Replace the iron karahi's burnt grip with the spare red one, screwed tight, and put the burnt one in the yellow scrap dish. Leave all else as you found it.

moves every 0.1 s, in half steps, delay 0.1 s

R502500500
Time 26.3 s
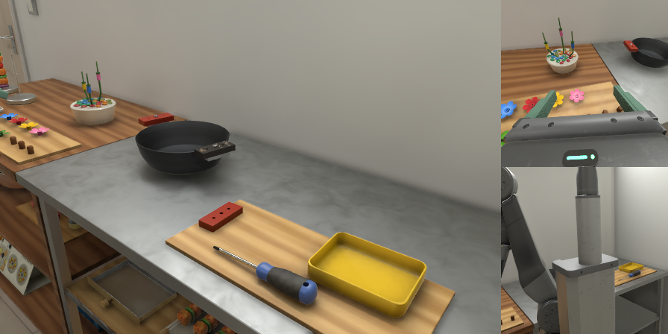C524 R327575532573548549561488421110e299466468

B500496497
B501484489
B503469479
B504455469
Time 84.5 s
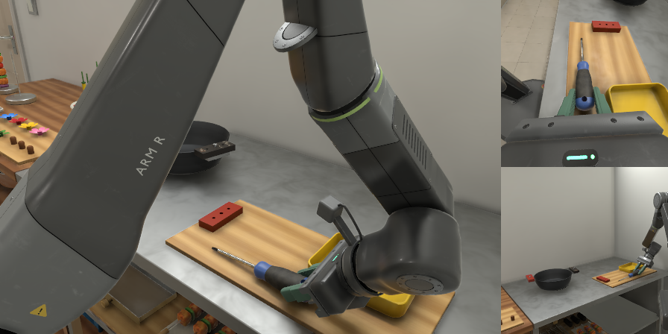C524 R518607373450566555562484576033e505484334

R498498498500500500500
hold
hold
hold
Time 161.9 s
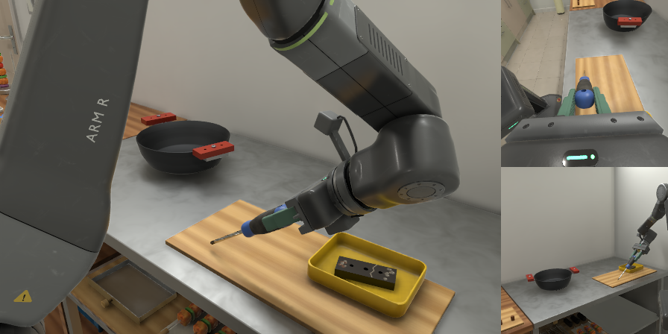C524 R510581379440562551564500577033e488473331

hold
hold
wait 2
R504514491504500497506
R511530484505500495500
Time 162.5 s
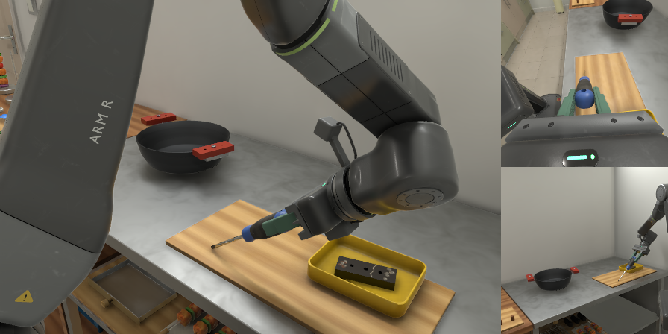C524 R510583379440562551564500576033e489474331

R516546479504500491500
R518556478504500487500
R516562479504500487506
R515560483504500487500
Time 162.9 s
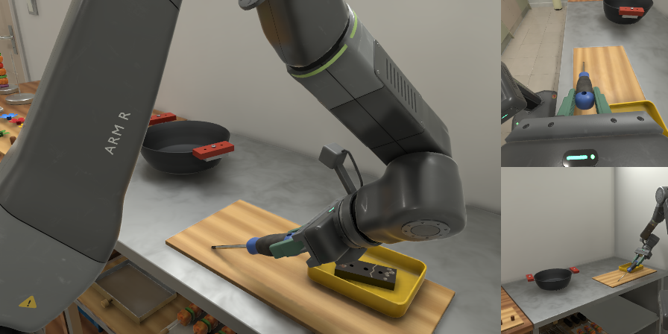C524 R514592375443563553564493576034e496477332

R514556489504498487500
R511548494504498489500
R508536497502500491500
R504522497
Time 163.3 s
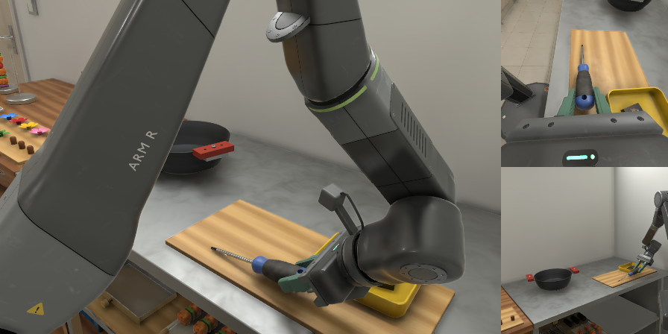C524 R517603373447565555563486577034e504483333

R500510498
R498502498500500498500
hold
hold
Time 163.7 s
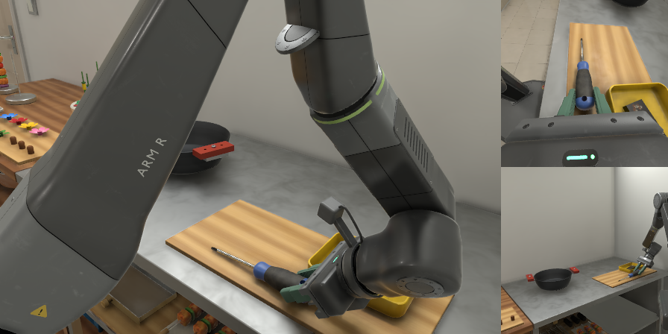C524 R518607373449566556563484576033e506484334

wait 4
R498500500500500500512
hold
hold
hold
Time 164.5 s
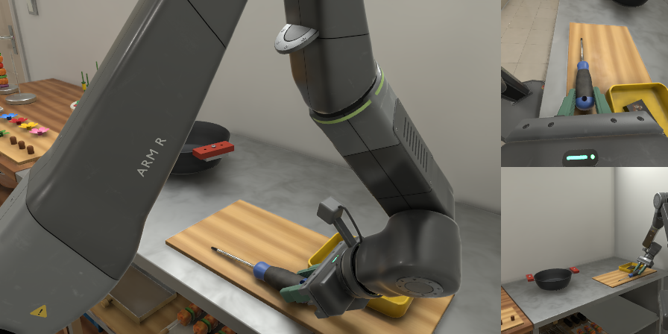C524 R518607373449566556563484576033e506484334

hold
hold
hold
hold
hold
